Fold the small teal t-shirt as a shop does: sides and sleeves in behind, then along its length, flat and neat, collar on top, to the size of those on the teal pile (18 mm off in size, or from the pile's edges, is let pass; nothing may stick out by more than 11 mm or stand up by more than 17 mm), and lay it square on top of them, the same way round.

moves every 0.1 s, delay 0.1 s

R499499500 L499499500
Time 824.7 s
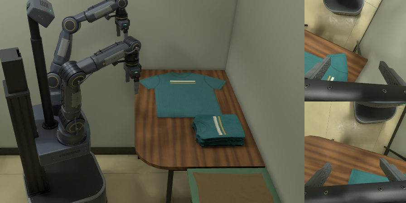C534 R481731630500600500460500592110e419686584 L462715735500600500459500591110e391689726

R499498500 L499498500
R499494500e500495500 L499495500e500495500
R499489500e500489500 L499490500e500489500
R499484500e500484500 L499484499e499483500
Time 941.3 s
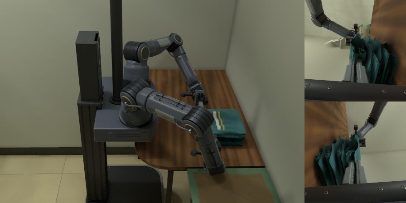C534 R574762585497500600500400500004e548691512 L573762623503500400500600500005e537717737

hold
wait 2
R499498499 L499497500
R499496499 L499495501
R499493498 L499494502
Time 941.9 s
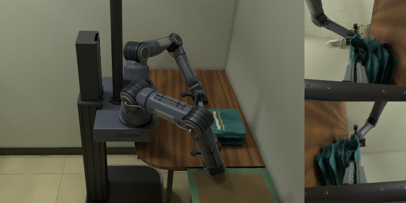C534 R574762585497500600500400500004e547690512 L573762623503500400500600500004e537717737

R499492498 L499493503
R500491498 L499492503
R500490498 L499491503
R499491498 L499491502
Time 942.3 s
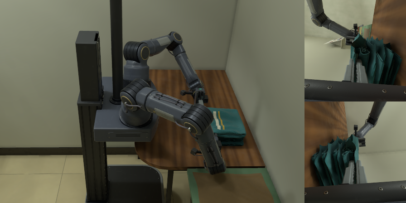C534 R574759584497500600500400500004e547688512 L573759624503500400500600500004e537715738

R499492498 L499493502
R499494498 L499495502
R499496499 L499496501
hold
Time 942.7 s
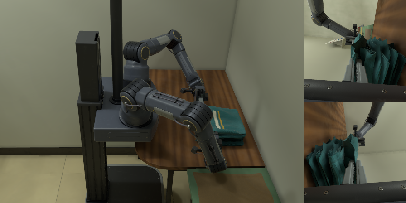C534 R574756583497500600500400500004e546685512 L573757625503500400500600500004e536713738

hold
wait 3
R500500499 L499499502
R500500497 L499499503
R499501494 L499500505
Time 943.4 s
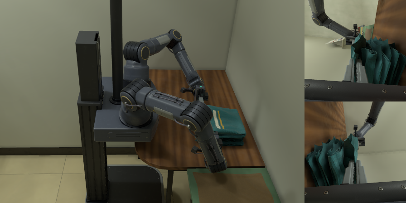C534 R574756582497500600500400500004e545685512 L573756626503500400500600500004e536712739

R499501492 L499500506
R500501491 L499500506
R500501492 L499499506
R499502494500501500500 L499499505
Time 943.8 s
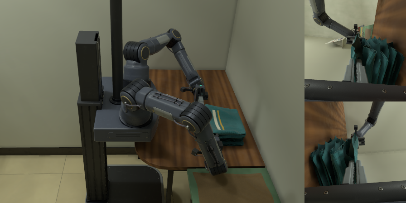C534 R574757579497500600500400500004e545685511 L573756628503500400500600500004e535712739

R499501495 L499499504500500500510
L499497502
L499495501500500500520
L499493500
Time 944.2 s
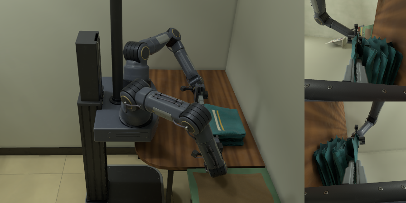C534 R574757578498500600500400500004e544686510 L573755629503500400500600500004e534711740

L499493500500500500526
L499493500
L499493500500500500510
L499493500
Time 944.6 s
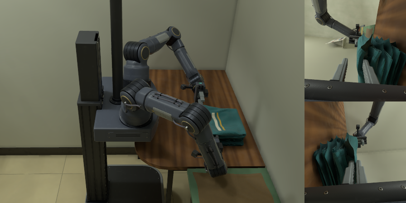C534 R574757578498500600500400500004e544686510 L573753629503500400500600500041e534709740

L499494500
L503497499
L508499498
L511500497
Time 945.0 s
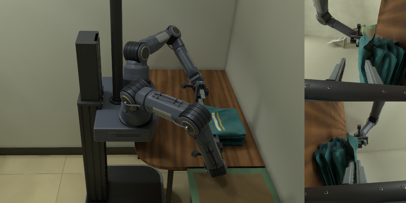C534 R574757578498500600500400500004e544686510 L574751629503500400499600500044e534707740

L511500496
L511501496
L510501497
L510500497
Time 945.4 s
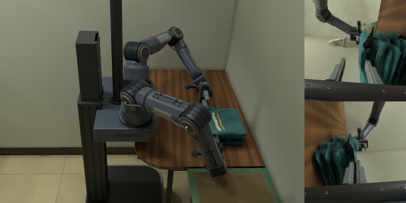C534 R574757578498500600500400500004e544686510 L579752627503500400499600500044e537708738

L511500497
L511500497
L510500497
L510500497
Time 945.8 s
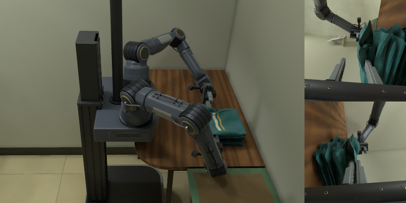C534 R574757578498500600500400500004e544686510 L584752626503500400499600500044e540709735

L511500497
L511501497
L511501497
L510500497
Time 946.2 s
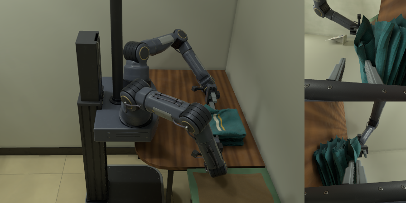C534 R574757578498500600500400500004e544686510 L588752624503500400499600500044e543709733

L511500497
L510500497
L510500497
L506500499
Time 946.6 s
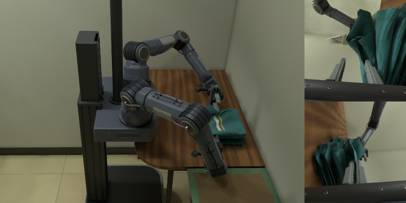C534 R574757577498500600500400500004e544686510 L593753622502500400499600500044e546710730

hold
hold
hold
hold
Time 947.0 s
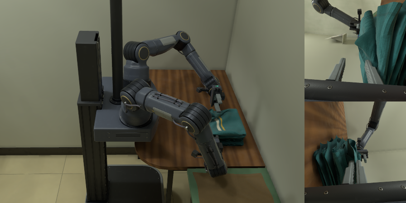C534 R574757578498500600500400500004e544686510 L594753622503500400499600500044e547710729

hold
hold
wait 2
R500496500498499504500 L499499504501500500500
R501491499495499507500 L498498509502500500500
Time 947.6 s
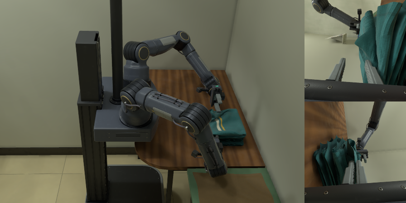C534 R574757577498500600500400500004e544686510 L594753622503500400499600500044e547710729

R503485499494499508500 L497497516503500499500
R504479498494499509500 L496495520503500499500
R506476498495499509500 L496494522503500500500
R506475498495500508500 L495494522503500500500
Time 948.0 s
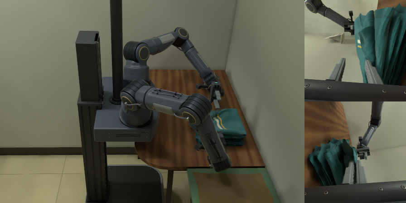C534 R576751577495508600513401508004e544677513 L594751629503504400500600504044e545706731

R507477498495500508500 L496494518503500500500
R507479497495499509500 L496493512503500500500
R509482497495498508500 L496492505507500500500
R509484498495498507500 L496491501511500501500
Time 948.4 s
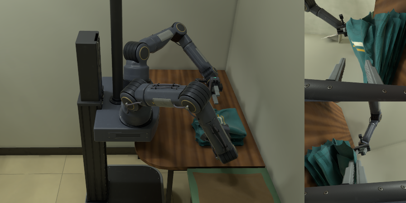C534 R579742575493514599525404515004e542667517 L593749636503509400500600509044e541700735

R510486498495498506500 L495488499514500501500
R511486498496498507500 L495487499514500501500
R513487498496498507500 L494486499514500500500
R514487498495498507500 L494485499514500501500
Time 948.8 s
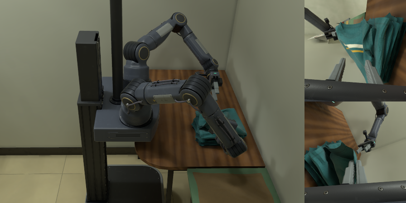C534 R584736574488519598534409522004e543663521 L591745636503528404499596528044e541684733

R514488498495498506500 L493485498514500501500
R515488499495498506500 L492484498513500501500
R515490499495499506500 L492484497513500501500
R514490499495499506500 L492485497514500501500
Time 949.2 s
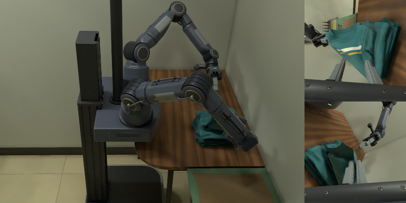C534 R591731573483524596542414529004e545661525 L588738635503546411499589546044e538666727

R514491499495498506500 L492487497514500501500
R514491499496498507500 L492488497514501501500
R513492500496498507500 L492490497514501501500
R512494499495498506500 L492492496514500501500
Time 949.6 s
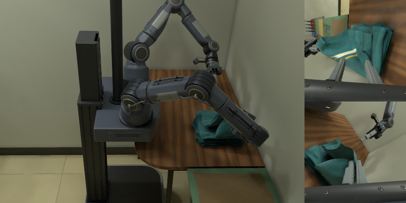C534 R597728573478528593549421536004e548662528 L585733634502563423499577563044e534650717

R511494500496498505500 L492493495513500500500
R510495500497498504500 L492494494512500500500
R510495500498499503500 L491495491512500501500
R511495500498499503500 L490496488512500501500
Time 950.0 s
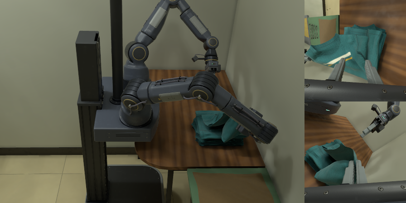C534 R602726572473532591553426541004e552664531 L582731631502577436498564577044e530640707

R511495500498499503500 L490496485512500501500
R510495500498498503500 L490496482512500501500
R510495500497498503500 L491496480512500501500
R510496500497498503500 L491496480512500500500
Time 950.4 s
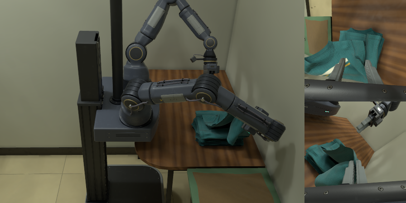C534 R607724572470533589556430545004e555668533 L578729625502587450498550587044e528634696

R509496501498498503500 L491497479512500500500
R507497501498498504500 L491497478512500501500
R506497501498499504500 L492498477512500501500
R505498501498499503500 L492498477512500501500
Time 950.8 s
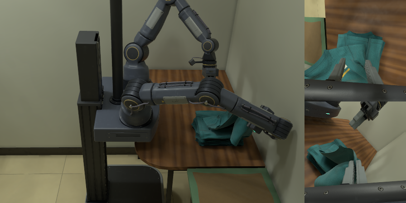C534 R611723571465534587558435549004e559673536 L575728616501594466497534594044e527630683

R503498501498498503500 L493498477512500501500
R502498501498498503500e505514500 L494499478511500501500
R501499501498499502500 L496501479508500500500
R500499500 L496503477506500500500
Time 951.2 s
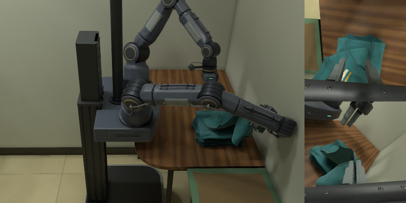C534 R613722571462535586560438552004e561678537 L572728606501598482497518598044e528629669

L496506475504500500500
L497509473504500500500
R500498501 L497510472503500500500
Re500504497 L497511472503500500500
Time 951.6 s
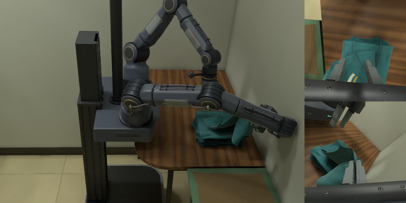C534 R613723571462535585560439552004e562679537 L571731595501599489497511599044e530632658

L498513472504500500500
R501499502 L499513474504500500500
L499511478504500500500
L499510482503500500500
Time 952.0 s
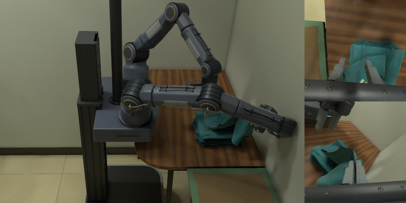C534 R613723571462535585560439552004e561680536 L569736583501600494497506600044e532637645

L499507487503500500500
L499504492503500500500
L500502497
hold
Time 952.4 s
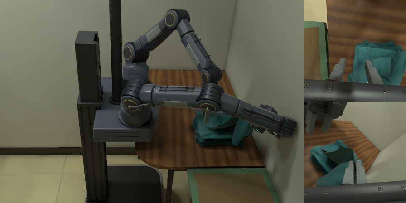C534 R613723571462535585560439552004e562680536 L569739578501600499497501600044e532642637

hold
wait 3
L501500501
hold
L501500501
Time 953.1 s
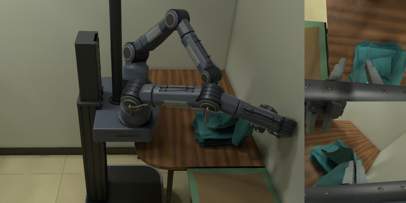C534 R613723571462535585560439552004e562680536 L569739578501600499497501600044e532642637

hold
hold
R500498502501501499500 L501504501501500501496
R499497502502501498500 L501509502502500501500
R497497501503502498500 L500513503502500500500
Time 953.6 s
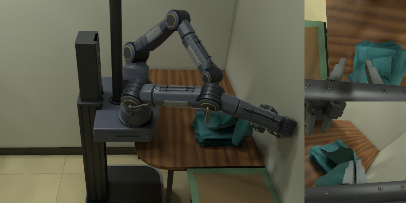C534 R613722572463535586560438551004e561680536 L570741578500600500497500600044e533643636

R496497500503503498500 L499514502502500500500
R495496500503503498500 L499516502502500500500
R496497500503503497500 L500518503502500500500
R496497501504503497500 L500519504503500500500
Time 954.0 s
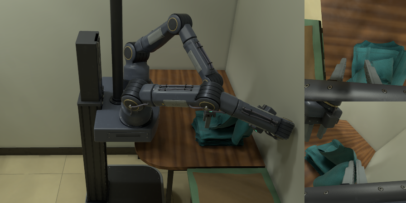C534 R612722571467532589560434546004e559676533 L570747579500600503497497600040e534646633

R496497501504504497500 L500519504503500500500
R496497501504504497500 L500519503502500500500
R496497500504503497500 L500518503502500500500
R496497501503503498500 L500517503502500500500
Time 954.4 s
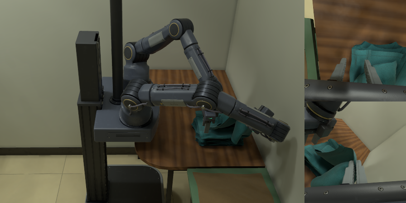C534 R611721571473528592559429539004e556673530 L571755580499600507497493600040e536650630

R496497501503503498500 L501516502502500500500
R497497501503502498500 L500513502502500500500
R497498500503502498500 L500511502
L499506502501500500500
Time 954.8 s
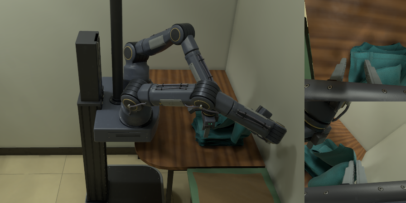C534 R610720571477525594558426534004e554671528 L571762581499599511497489599040e537654626

hold
hold
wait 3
L498498500
hold
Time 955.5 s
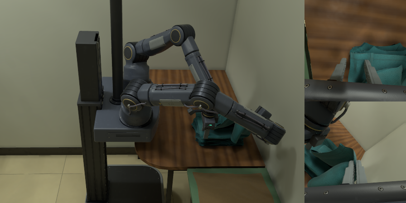C534 R610720571478524595557425533004e553671527 L571763581499599511497489599040e538656626

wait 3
L499500501
L499501501
L499502501
L499502501
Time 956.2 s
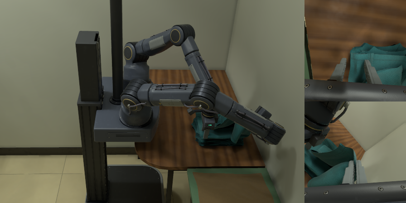C534 R610720571478524595557425533004e553671527 L571763581499599511497489599040e538655626

L499502501
L499502502
L499502502
L499502501
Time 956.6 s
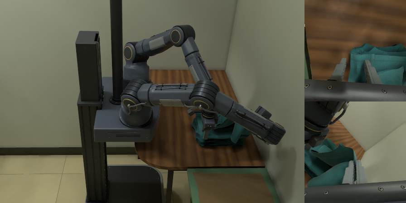C534 R610720571478524595557425533004e553671527 L571764581499599511497489599040e538656625

hold
L499501501
L499501501
L499502501
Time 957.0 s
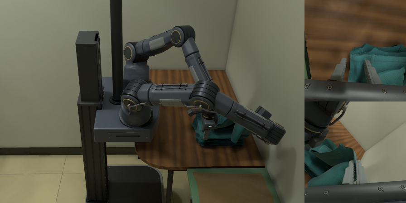C534 R610720571478524595557425533004e553671527 L571765581499599511497489599040e538657625

L499502501
L499502501500500500496
L499501502
L499501502
